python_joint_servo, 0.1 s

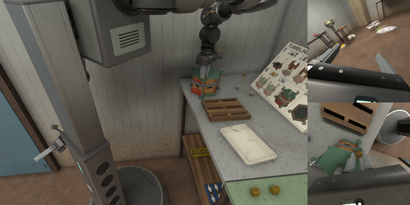R joints 86 20 -112 91 -67 -4 78, 520 -169 998, 0 0 -100, -99 13 0, 21. L joints -4 -4 136 16 59 38 -158, -285 220 747, -99 -1 -14, 8 77 -63, 110. Torso joints 929. Base. Camera -263 -580 1422, 57 59 -57, 70 -72 -5
right.servo_j([1.501, 0.352, -1.953, 1.589, -1.170, -0.068, 1.369])
right.gripper.move(0.021)
left.servo_j([-0.072, -0.070, 2.368, 0.287, 1.035, 0.662, -2.761])
left.gripper.move(0.110)
torso.move(0.929)
base.move(0.000, 0.000, 0.000)

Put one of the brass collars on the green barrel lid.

right.servo_j([1.483, 0.348, -1.958, 1.572, -1.156, -0.080, 1.356])
right.gripper.move(0.000)
